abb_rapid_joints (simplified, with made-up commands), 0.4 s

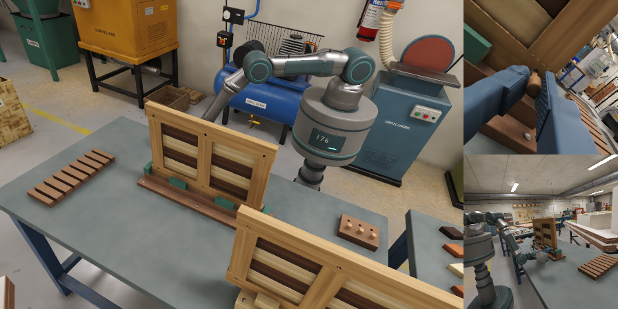R joints 61 88 63 120 76 -1, 582 -564 847, 100 -7 2, -7 -90 43, 14. Torso joints 255. Base. Camera 1249 -82 1535, -74 -24 -63, -39 92 10
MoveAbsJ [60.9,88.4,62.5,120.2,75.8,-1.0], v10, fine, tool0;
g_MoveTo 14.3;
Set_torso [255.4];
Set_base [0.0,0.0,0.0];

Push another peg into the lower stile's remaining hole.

MoveAbsJ [60.0,89.1,60.5,120.5,74.8,0.0], v30, fine, tool0;
g_MoveTo 0.4;
Set_base [0.0,0.1,0.0];
